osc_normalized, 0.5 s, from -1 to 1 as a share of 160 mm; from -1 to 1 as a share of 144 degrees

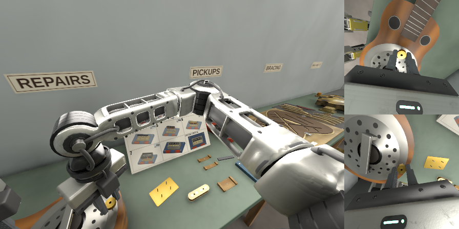R 335 -4 119, 0 0 -100, 48 -88 0, 24. L 358 170 119, 0 0 -100, 99 11 0, 23. Base. Camera 118 -50 441, 75 -48 -45, -54 -84 0

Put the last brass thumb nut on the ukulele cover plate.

[0.001, -0.002, -0.018, 0.000, 0.000, 0.000, 1.00, 0.000, 0.005, -0.015, 0.000, -0.001, 0.002, 1.00, 0.000, 0.000, 0.000]
